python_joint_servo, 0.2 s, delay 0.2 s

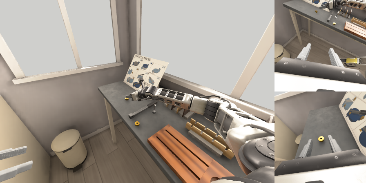R joints 51 56 -58 84 -134 26 26, 650 -333 66, 87 17 -47, 19 -98 0, 52. L joints 62 73 -69 120 -66 38 -42, 423 147 131, 30 -79 -53, -93 -36 0, 60. Torso joints 404. Base. Head -32 30. Camera 116 -49 443, 73 -46 -50, -54 -84 0
right.servo_j([0.886, 0.976, -1.009, 1.458, -2.332, 0.460, 0.462])
right.gripper.move(0.052)
left.servo_j([1.077, 1.282, -1.213, 2.093, -1.149, 0.658, -0.726])
left.gripper.move(0.060)
torso.move(0.404)
base.move(0.000, 0.000, 0.000)
head.move(-0.566, 0.525)

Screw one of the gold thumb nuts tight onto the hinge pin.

right.servo_j([0.887, 0.959, -1.012, 1.436, -2.333, 0.453, 0.455])
left.servo_j([1.077, 1.282, -1.213, 2.092, -1.148, 0.658, -0.727])
left.gripper.move(0.061)
head.move(-0.565, 0.525)
